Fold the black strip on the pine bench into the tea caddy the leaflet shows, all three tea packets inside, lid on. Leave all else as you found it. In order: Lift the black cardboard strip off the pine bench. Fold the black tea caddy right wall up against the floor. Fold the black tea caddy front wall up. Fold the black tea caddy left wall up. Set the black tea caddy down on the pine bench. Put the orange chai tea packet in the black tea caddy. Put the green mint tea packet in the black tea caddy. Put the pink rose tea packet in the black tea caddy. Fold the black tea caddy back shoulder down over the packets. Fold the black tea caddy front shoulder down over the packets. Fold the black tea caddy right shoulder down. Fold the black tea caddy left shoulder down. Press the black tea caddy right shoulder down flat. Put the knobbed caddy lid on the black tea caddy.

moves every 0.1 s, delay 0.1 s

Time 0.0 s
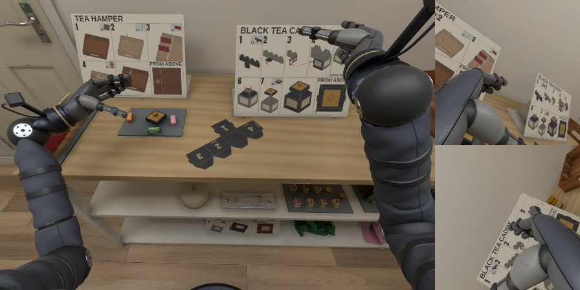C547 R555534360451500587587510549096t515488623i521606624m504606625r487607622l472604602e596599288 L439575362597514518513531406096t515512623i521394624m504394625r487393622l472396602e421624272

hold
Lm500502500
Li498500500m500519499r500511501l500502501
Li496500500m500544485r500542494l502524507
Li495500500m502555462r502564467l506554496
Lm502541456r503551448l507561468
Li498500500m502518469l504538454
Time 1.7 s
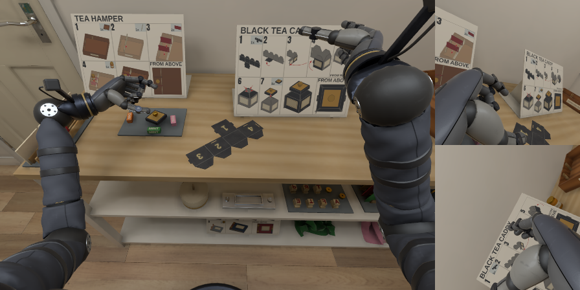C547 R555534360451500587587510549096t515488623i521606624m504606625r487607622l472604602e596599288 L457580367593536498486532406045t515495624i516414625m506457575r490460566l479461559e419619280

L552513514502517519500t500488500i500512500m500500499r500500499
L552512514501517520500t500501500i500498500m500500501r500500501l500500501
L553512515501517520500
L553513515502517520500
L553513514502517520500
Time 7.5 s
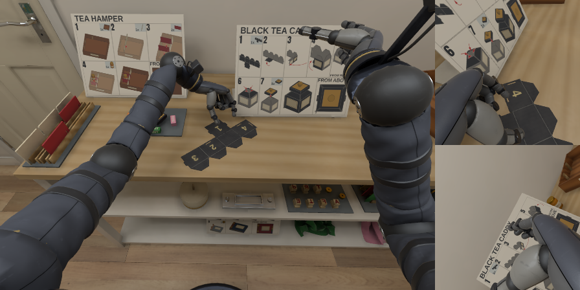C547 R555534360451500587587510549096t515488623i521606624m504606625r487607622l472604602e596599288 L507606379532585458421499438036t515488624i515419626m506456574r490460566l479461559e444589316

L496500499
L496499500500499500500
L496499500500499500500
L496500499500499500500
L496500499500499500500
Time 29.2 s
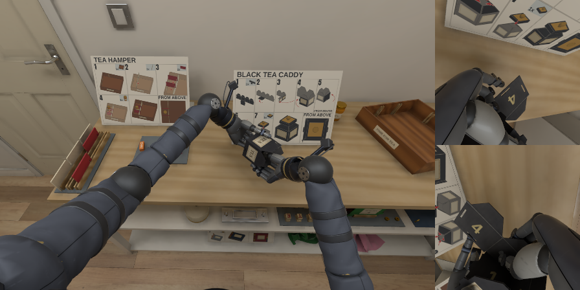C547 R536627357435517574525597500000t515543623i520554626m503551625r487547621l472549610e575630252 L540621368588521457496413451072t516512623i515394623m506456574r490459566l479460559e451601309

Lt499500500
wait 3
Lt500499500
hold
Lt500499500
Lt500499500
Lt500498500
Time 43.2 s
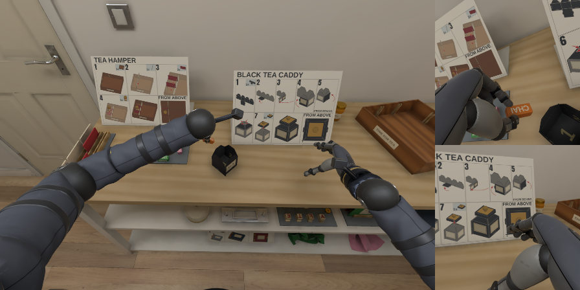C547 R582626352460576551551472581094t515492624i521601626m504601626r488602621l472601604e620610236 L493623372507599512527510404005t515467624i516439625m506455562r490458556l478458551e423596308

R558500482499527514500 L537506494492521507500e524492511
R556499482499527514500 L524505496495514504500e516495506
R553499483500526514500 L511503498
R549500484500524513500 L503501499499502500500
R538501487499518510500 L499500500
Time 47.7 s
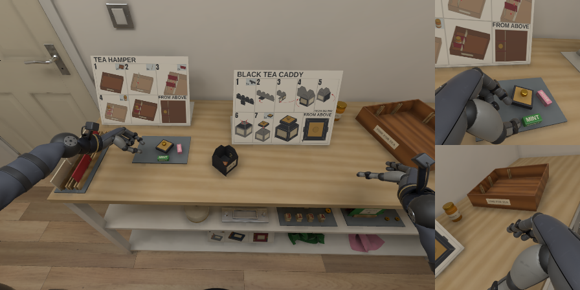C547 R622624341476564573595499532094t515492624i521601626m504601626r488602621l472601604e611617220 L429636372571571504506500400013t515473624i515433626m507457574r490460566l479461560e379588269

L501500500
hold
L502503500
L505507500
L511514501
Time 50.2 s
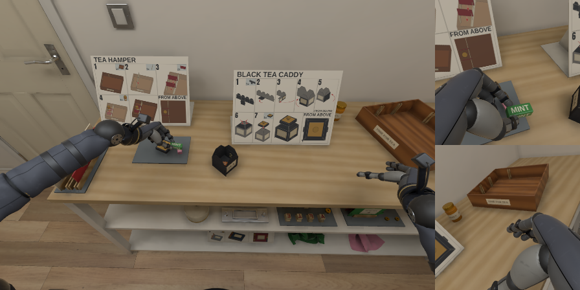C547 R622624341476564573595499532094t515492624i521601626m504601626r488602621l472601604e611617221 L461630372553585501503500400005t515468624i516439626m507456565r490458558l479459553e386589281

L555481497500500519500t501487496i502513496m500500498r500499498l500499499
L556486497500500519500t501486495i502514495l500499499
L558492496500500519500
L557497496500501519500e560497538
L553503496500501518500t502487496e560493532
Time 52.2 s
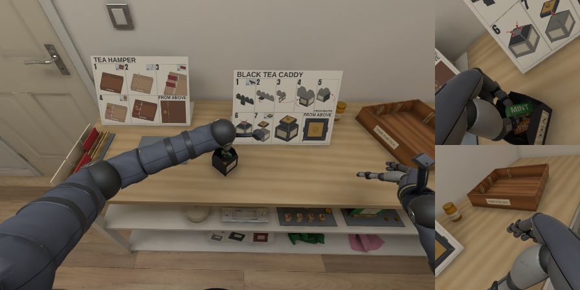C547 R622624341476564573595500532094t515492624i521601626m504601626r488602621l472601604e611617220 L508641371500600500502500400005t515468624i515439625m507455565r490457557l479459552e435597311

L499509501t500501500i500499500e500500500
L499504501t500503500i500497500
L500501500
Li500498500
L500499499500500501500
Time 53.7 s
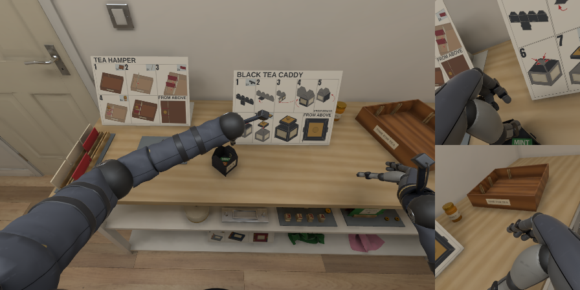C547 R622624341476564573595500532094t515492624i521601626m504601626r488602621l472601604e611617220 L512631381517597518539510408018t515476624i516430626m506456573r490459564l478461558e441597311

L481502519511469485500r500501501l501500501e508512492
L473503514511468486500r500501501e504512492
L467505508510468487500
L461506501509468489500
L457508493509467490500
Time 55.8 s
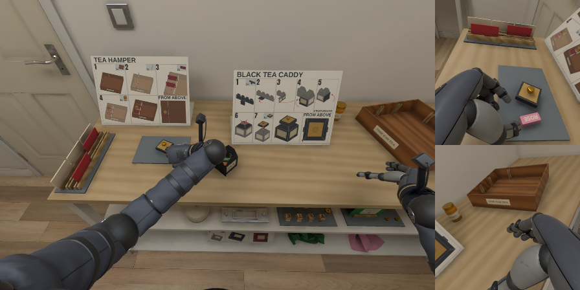C547 R622624341476564573595500532094t515492624i521601626m504601626r488602621l472601604e611617220 L464642374483571568597500525018t515476624i516430626m506456574r490460566l479461560e444620289

L495524518t500497500i499505500
L497517513t500489500i500512500
L498511508500501500500t500489500i500512500
L499506504t500491500i501507499
Lt500501500
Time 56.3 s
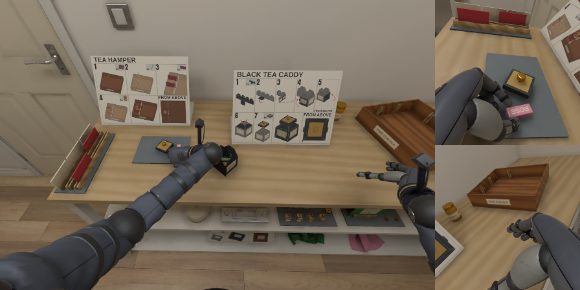C547 R622624341476564573595500532094t515492624i521601626m504601626r488602621l472601604e611617220 L462653382483571568597500524007t515469624i515439626m506456574r490460566l479461560e448619291

L500501500t500496498i501508497m500500499r500500499l500500499
Lt501490496i502513496m500500497r500500497l500500497
Lt501486495i502514495
L500499500i502513496m500500497r500500497
L500494500m500500497r500500497l501499498
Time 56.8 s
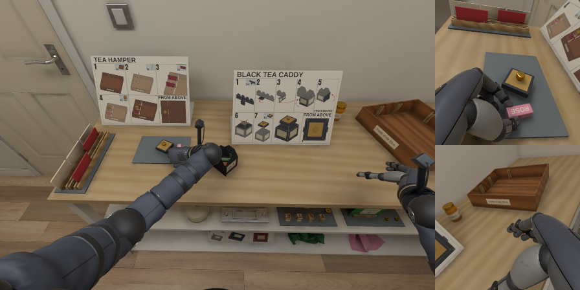C547 R622624341476564573595500532094t515492624i521601626m504601626r488602621l472601604e611617220 L462654382483571568597500524005t515469624i516441625m506456572r490460563l479461557e448619291

L500487500m500500497l501499498e495497504
L503479502499503500500t502487496i502514495m500500497r500500497l501499498
L508473504498506500500m500500497r500500497l500500498
L518472507494513501500
L528474509490521502500m500500497r500499497l500500498
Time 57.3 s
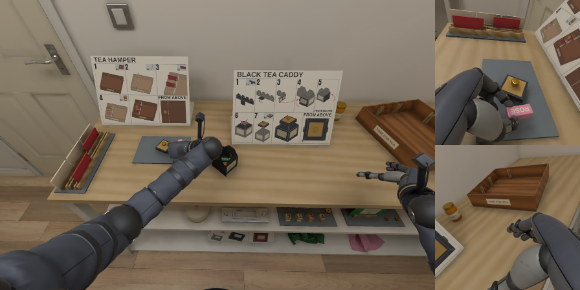C547 R622624341476564573595499532094t515492624i521601626m504601626r488602621l472601604e611617220 L463645383487572568598500519005t515469624i516441625m506456568r490460560l479459554e446617293

L535477510488527504500
L539481508488531505500e496488514
L539483504488532506500m500500497r499499499l500499499
L536484500488532507500
L534486496488533508500
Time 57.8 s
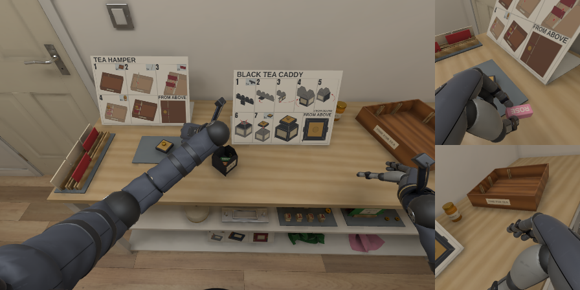C547 R622624341476564573595500532094t515492624i521601626m504601626r488602621l472601604e611617220 L483634387511585551595507469005t515469624i516441625m506455565r490459557l479459552e445612300

L532487492489533509500r500498499l500499499
L529489488490532511500e494488510
L525491486490532511500e493487511
L522492483490532511500e493488509
L519493481491531512500e493489508
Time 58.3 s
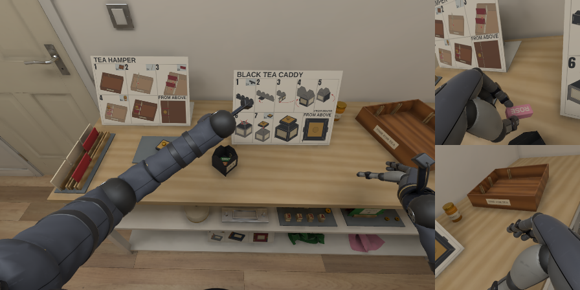C547 R622624341476564573595499532094t515492624i521601626m504601626r488602621l472601604e611617220 L499629382517595525563509423005t515469624i516441625m506455563r490457556l478458551e442606305

L515495480492530512500
L511497481492528511500
L507498485494521508500
L504498490496513505500
L502499494498507503500
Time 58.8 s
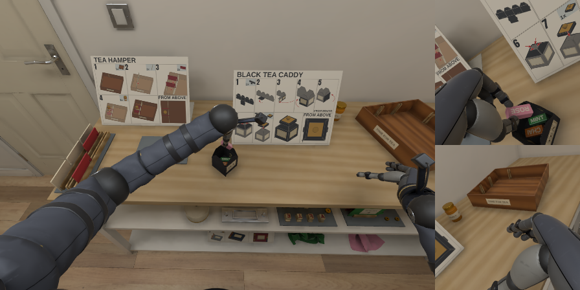C547 R622624341476564573595500532094t515492624i521601626m504601626r488602621l472601604e611617220 L507626371502600502509502400005t515469624i516441625m506455563r490457556l478458551e439601309

hold
L500500500
hold
R499500500 L500501500
R492501501500499501500 L500507500t502488497i502512496
R482503503501497501500 L500514499t502489497
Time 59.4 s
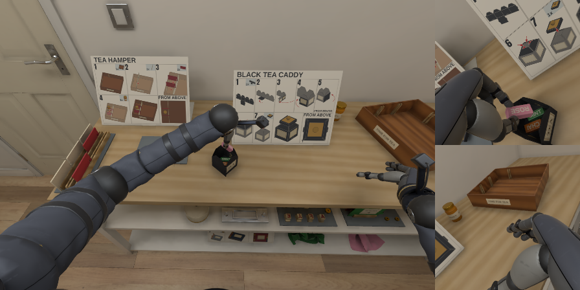C547 R621624341475564573595500532094t515492624i521601626m504601626r488602621l472601604e611617220 L508626369500600500502500400005t515469624i516441625m506455563r490457556l478458551e439600309

R469506506502495501500 L500522498
R458508508502494501500 L499528497500499500500i502511496
R450510509503493502500e481514505 L499528497
R447510509503493502500e479513505 L500523496t501492498i501508498
R446511509503492502500e476514506 L500516497t500497499i500503499
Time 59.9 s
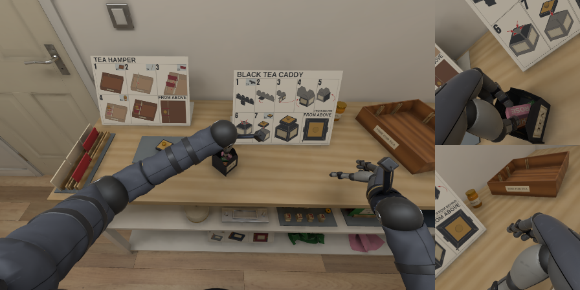C547 R600628345466560572591501542094t515492624i521601626m504601626r488602621l472601604e604622222 L508639368500600500503500400006t515469624i516441625m506455563r490457556l478458551e439605305

R446511510503492502500e475513507 L500510499t500501500i500499500
R446511510503492502500e475513507 Lt500502500i500498500
R447510510503492502500e474511507 L500501500t500503500i500497500
R447511509503492502500e473510507 Lt500503500
R446510509504492502500e473509508 Lt500502500i499497500m500500501r500501501l500501501
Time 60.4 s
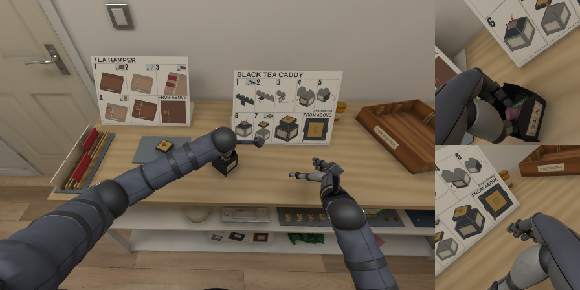C547 R570634349454555569584501555094t515492624i521601626m504601626r488602621l472601604e590629226 L508643368500600500503500400010t515472624i516438626m506455563r490457556l478458551e438607304

R446511509503493502500e473509509 L500497501t500499500i499497500m500500504r500502504l501502503
R446510510503493502500e475507510 L500492502m500501504r500501503l501502506
R446510510503492502500e485503513 L499484504500502499500t500499501m500501508r500502506l500501503
R447511510503492502500e493501517 L498478506500505499500t500497501i501506500m500500509r500501507l500501506
R449511511503493502500e498500522 L496479508500513499500t500496500m500500507r500501506
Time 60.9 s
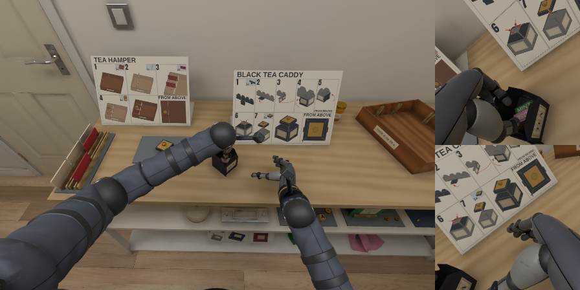C547 R540639354442549565575500566094t515492624i521601626m504601626r488602621l472601604e576633231 L508638369500600500501500400011t515472624i515434626m506457569r490459561l478460556e438605305

R451512513503494502500e500498527 L493485508499520498500t500494500i501506500
R457513517502495501500e498497530 L490491510498527497500t500496499i500503499
R464513519501497501500e488498528 L489497511498532497500t500493498i501507498m500500498r500500499l501500499
R473511519500498501500e482499521 L489498512499532496500t500499499i500502499m499500500r500500501l501500500
R482509516t500504500i500499500m500496500r500495500l500497502e482499515 L490498511499529496500t500496499i501505499m500500499r500500499l501500499
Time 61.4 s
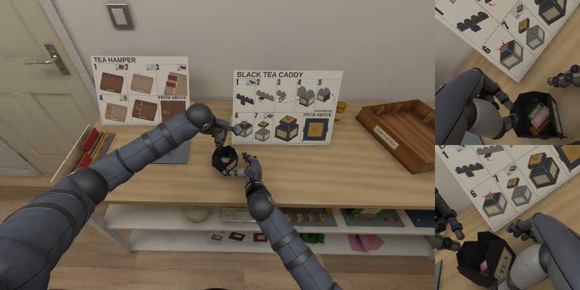C547 R516646362435545561569500573094t515492624i521601626m504601626r488602621l472601604e573633245 L503632374503600497456499410000t515464623i516444624m506457573r490460565l479461559e428599307

R490506510t500512500i500491500m500489500r500488500l500490504e488499509 L492499507499522497500t501494498i501507498m500500497r500500497l500500497
R495503505i500490500m500489500r500488500l500491504e493500505 L496499505499515497500t501492497i501508497r500500497l500500497
Rt500510500i500491500m500488500r500488500l500493503e497500502 L498500502500508498500t500503502i499494502m500500502r500500502l500500501
R500500500t500510500i500491500m500490500r500495500l500491502 Lt500502501i500497501m500500502r500500502l500500502
Rt500501500i500491500m500495500r500495500l500493501 L500500500500500500500m500500499r500499500l501500500
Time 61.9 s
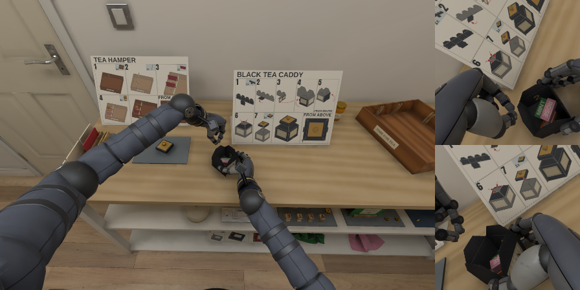C547 R511648366435545561568500573070t515504625i521590626m504588626r488588621l472591609e567632249 L500632377507600495431501427000t516462623i516446624m506457573r490460565l479461558e423595308

Rt500504500i500502500m500501500r500499500l500499500 Lt499502501i499497501m500500501r500500501l500500501
Rt500510500i500503500m500501499
R500501500t500515500i500501500m500500499r500499500 Li499497501
Rt499512500i500497500m500497500
Rt499511500i500495500m501494500l500498500
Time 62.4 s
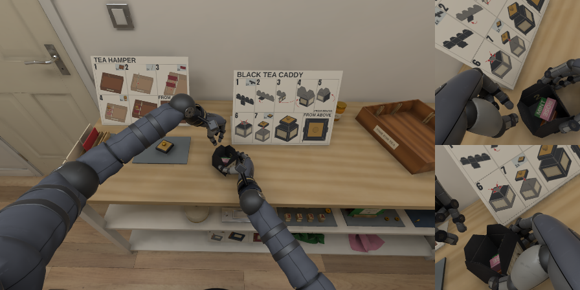C547 R511648366435545561568500573067t516507625i521590626m504589625r488588621l472588609e567632249 L500632377507600494432500427000t515465625i516442626m506457574r490460566l479461559e423595308

hold
hold
hold
Rt498512499 L499501500500501500500
L499504501500502500500
L500507501
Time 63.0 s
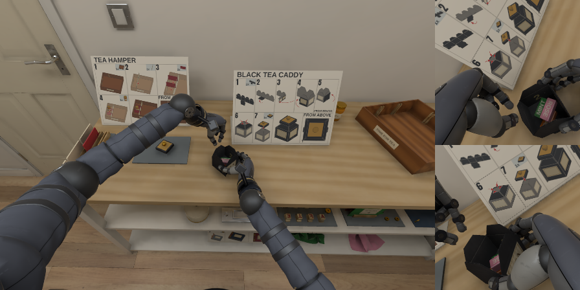C547 R512648366435545561568500573067t516507625i521589626m504588625r488588621l472586609e567632249 L500632377507600494431501428000t515465625i516442626m506457574r490460566l479461559e423595308

L502508499
L503507497
L504505495
L505504494
L506504494
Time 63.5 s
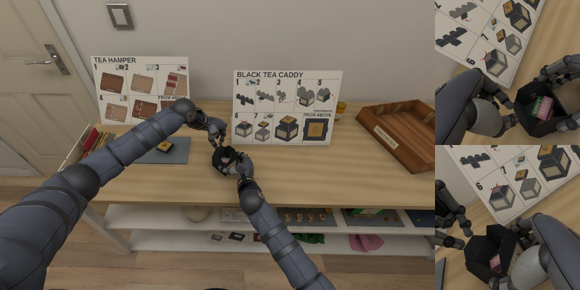C547 R512648366435545561568500573067t515507624i521589626m504588625r488588621l472586609e567632249 L501636376507600494430500428000t515465625i516442626m506457574r490460566l479461559e423597307

L507506494t501500500
L506508494
L505510495
L504511496
L502511498
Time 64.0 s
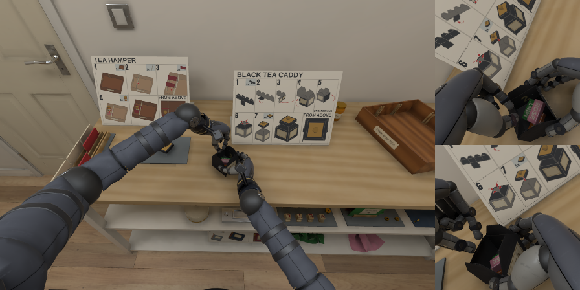C547 R511648366435545561568500573067t515507624i521589626m504588625r488588621l472586609e566632249 L505638373507600494430501428000t516465625i516442626m506457574r490460566l479461559e424599307

L501509499
Rt500512500i500497500m499495500 Lt499500500
L500500500i500499500
L500493501
L500487500
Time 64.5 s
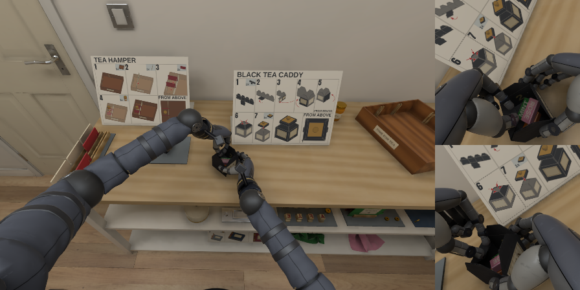C547 R512648366435545561568500573067t515506624i521589626m504588626r488588621l472586609e567632249 L505641372507600494430500428000t515465625i516442626m506457574r490460566l479461559e425600306

L503482497
L508481492
L515486485
L520494480e505500502
L520499479
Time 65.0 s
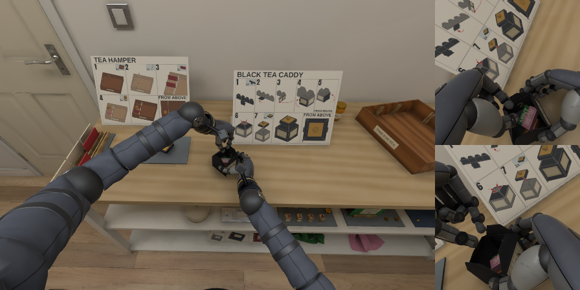C547 R512648366435545561568500573067t515507624i521589626m504588626r488588621l472586609e567632249 L509633369507600494430501428001t515465625i516441626m506457574r490460566l479461560e425598307

L517501483
L509504491
L502507498
L497507503
L495506505
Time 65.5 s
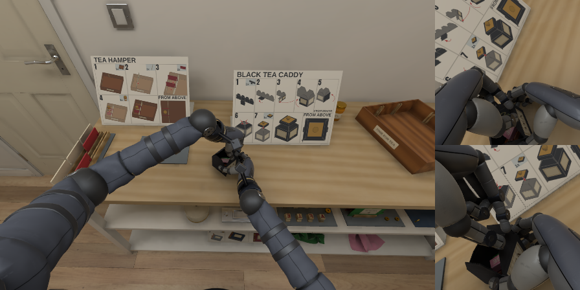C547 R511648366435545561568500573067t515507624i521589626m504588626r488588621l472586609e566632249 L516634362507600494430501428001t515465625i516441626m506457574r490460566l479461560e427600307

L494504506
L494504506
L494506507
L494508506
L495510505
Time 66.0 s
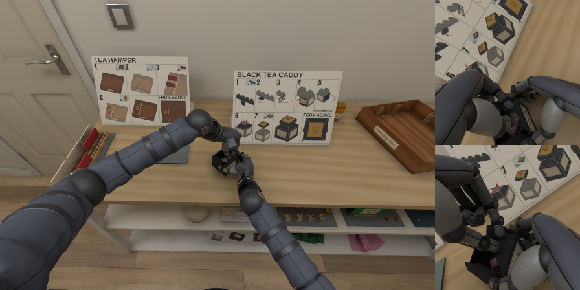C547 R512648366435545561568500573067t515507624i521589626m504588626r488588621l472586609e567632250 L513636365507600494430500428001t515465624i516441626m506457574r490460566l479461560e426600307

L497511504
L498510502
L499508501t502501500
L499505501
L500501500
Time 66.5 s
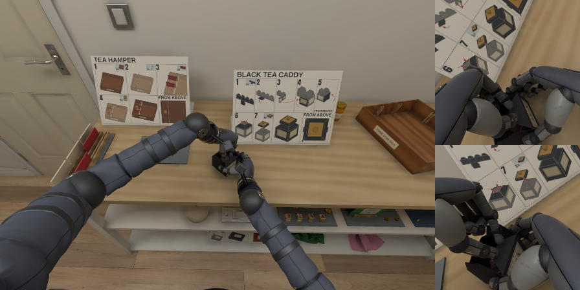C547 R512648366435545561568500573067t515507624i521589626m504588626r488588621l472586609e567632249 L511641367507600494430500428000t514464624i516441626m506457574r490460566l479461560e426601306

L501494499
L501486499
L501478500
L500475500
L500484501t499500500
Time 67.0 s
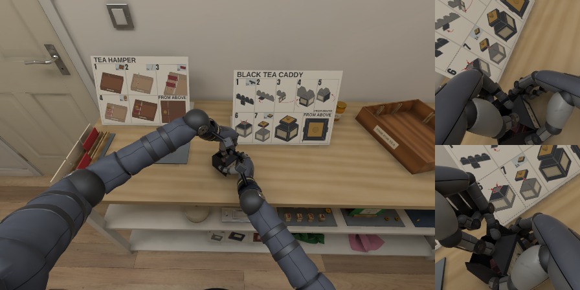C547 R512648366435545561568500573067t515507624i521589626m504588626r488588621l472586609e567632249 L511636366507600494430500428001t516465624i516441626m506457574r490460566l479461560e426599307

L500495500
hold
hold
L507501513
L514502525
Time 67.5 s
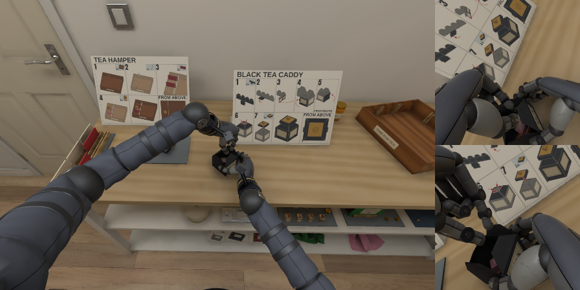C547 R512648366435545561568500573067t515507624i521589626m504588626r488588621l472586609e567632249 L511632367506600494430500428001t515465624i516441626m506457574r490460566l479461560e426598308

L517503529
L515504526
L508505516
L501506504
L497507497
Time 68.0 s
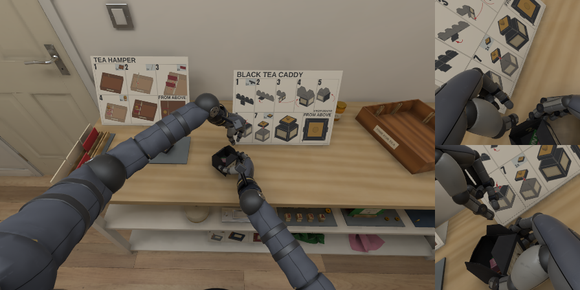C547 R511648366435545561568500573067t515507624i521589626m504588626r488588621l472586609e566632249 L517634379506600494430500428001t515465624i516441626m506457574r490460566l479461560e437594313

L495506495
L495504495
L494503494
L493504494
L494506495
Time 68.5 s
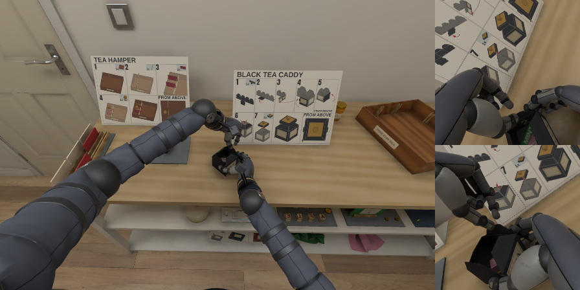C547 R511648366435545561568500573067t515507624i521589626m504588626r488588621l472586609e566632249 L515636376507600494430501428001t515465624i516441626m506457574r490460566l479461560e434597311

L496508496
L496510496
L497509497
L498507499i500501500
L499504499
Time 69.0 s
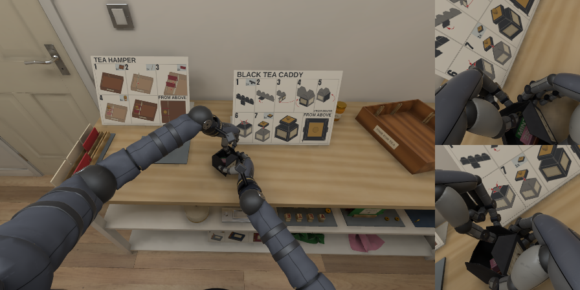C547 R512648366435545561568500573067t515507624i521589626m504588626r488588621l472586609e567632249 L513641374507600494430501428002t515465624i516440626m506457574r490460566l479461560e432599309

L500501500
L501494500
L500487500i500503499
L495482496
L488481489
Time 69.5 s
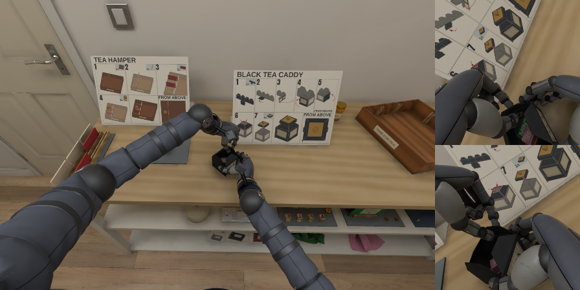C547 R511648366435545561568500573067t515506624i521589626m504588626r488588621l472586609e566632249 L512638374507600494430501428001t515465624i516441626m506457574r490460566l479461560e431598309

L479487480e472497493
Rt498512499i499496500m501495499r501497500 L473493474
L473498473i500499500
L477501477
L487505487
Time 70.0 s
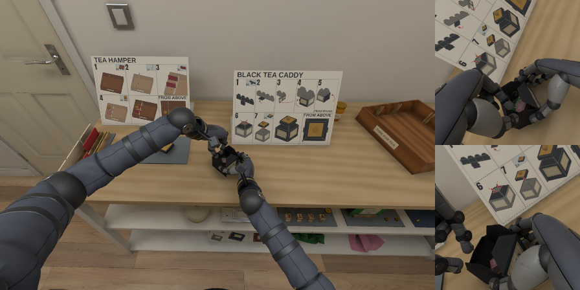C547 R512649366435545561568500573067t515506624i521588626m504588625r488588621l472586609e567632249 L501633362507600495430501428001t515465624i516443625m506457574r490460566l479461560e417598303

L497507497
L503507503
Rt500512500 L505506505
L506504506
L507503506
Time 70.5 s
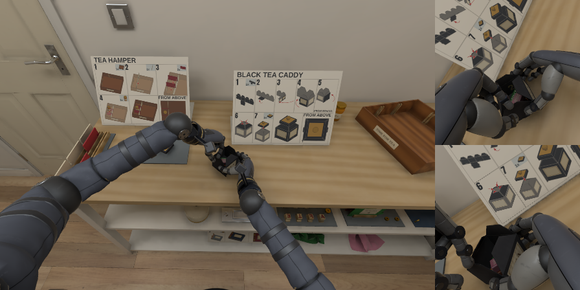C547 R512649366435545561568500573067t515506624i521588626m504588625r488588621l472586609e566632249 L500636361507600494430500428001t515465624i516443625m506457574r490460566l479461560e414599301

L507504506
L506506506i499498501
L505509505i499497501
L504510504
L503509502
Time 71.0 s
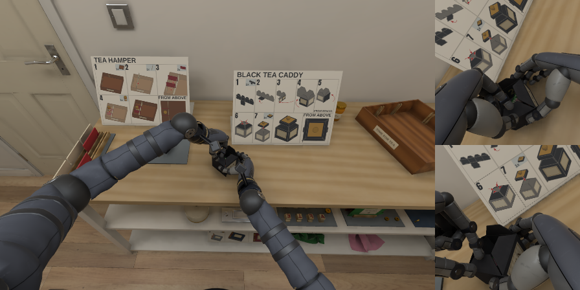C547 R512649366435545561568500573067t515506624i521588626m504588625r488588621l472586609e566632249 L503639364507600494430500428001t515465624i516442625m506457574r490460566l479461560e418600303

L502508501
L501505501
L500501500i499498501
L499493499
L498486499
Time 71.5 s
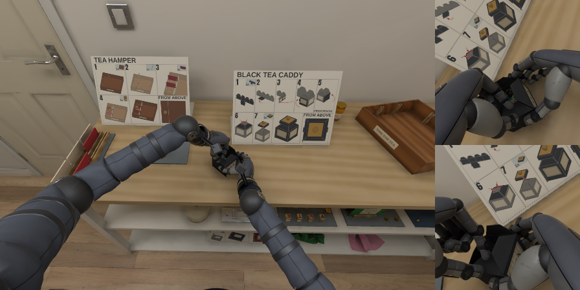C547 R512649366435545561568500573067t515506624i521588626m504588625r488588621l472586609e566632249 L504641364507600494430500428001t515465624i516441626m506457574r490460566l479461560e420601302

L499479500i500499500
L500476500i500501499
L500483500
L500494500
hold
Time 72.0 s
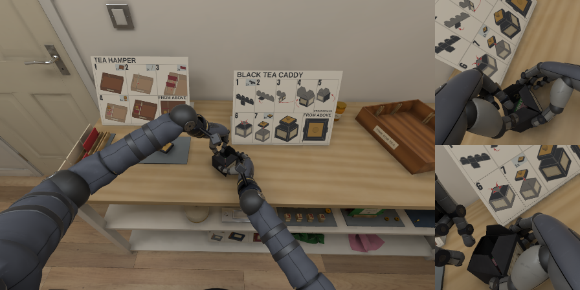C547 R511649366435545561568500573067t515506624i521588626m504588625r488588621l472586609e566632249 L503632364507600494430501428001t515465624i516442625m506457574r490460566l479461560e418598304

hold
L510501510
L520502519
Rt501512500r499498500 L525502523
L524502523
L523502523
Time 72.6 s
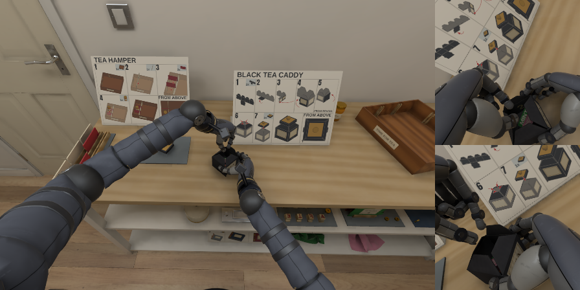C547 R512649366435545561568500573067t515506624i521588626m504588625r488588621l472586609e567632249 L509632370507600494430500428001t515465624i516442625m506457574r490460566l479461560e427597309

R500500500 L521503521
L513506512
L504509503
L498509498
L496506496
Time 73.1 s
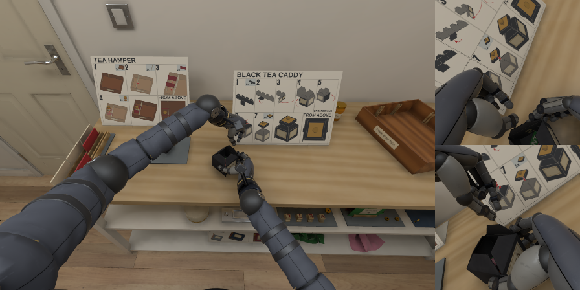C547 R511649366435545561568500573067t516506624i521588626m504588625r488588621l472586609e566632249 L518635379506600494430500428001t515465624i516442625m506457574r490460566l479461560e438595312

L495504495
L494503495
Rt499512500i500497501m499496500 L494502494
L494502494
L494502495
